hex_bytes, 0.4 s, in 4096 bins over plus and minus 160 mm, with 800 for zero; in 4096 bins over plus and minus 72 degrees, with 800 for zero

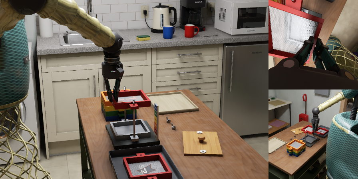R -99 576 1633, -1 100 -1, -98 -1 -22, 10. Base. Camera 771, 0 32 95, 100 2 0

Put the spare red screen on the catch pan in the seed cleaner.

800807B7A800800800FFF800800800
